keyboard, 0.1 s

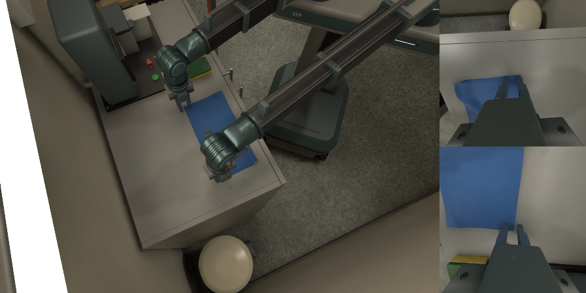R -141 812 453, 0 100 -1, -91 0 -41, 19. L -17 812 205, 0 100 0, -89 0 -45, 19. Camera 826, -2 94 35, 100 2 0

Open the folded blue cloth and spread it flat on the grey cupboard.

R> d1 w1 x11 L> d1 w1 x11
